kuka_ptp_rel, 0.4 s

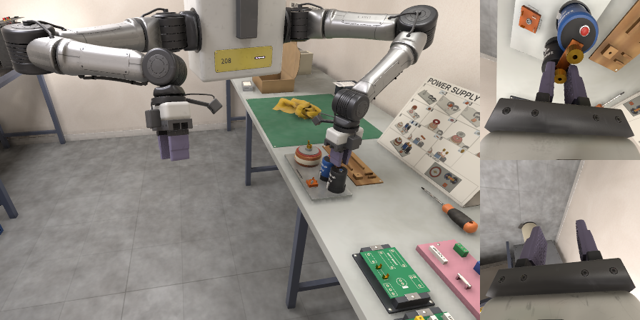R joints 94 68 -97 124 -114 78 -43, 485 -329 1109, 40 -8 -91, 90 24 37, 46. L joints 96 35 -124 113 -98 60 -97, 446 159 960, 0 0 -100, -8 100 0, 18. Torso joints 503. Base. Camera 1048 -411 1429, -79 33 -52, 38 92 0

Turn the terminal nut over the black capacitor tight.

R: PTP_REL {A1 -0.14, A2 -0.01, A3 -0.08, A4 0.00, A5 -0.17, A6 -0.12, A7 0.08}
L: PTP_REL {A1 1.57, A2 -1.02, A3 -2.42, A4 -0.16, A5 0.98, A6 -2.04, A7 -50.23}
L: GRIP(0.0)
SET_torso({t1 1.3})
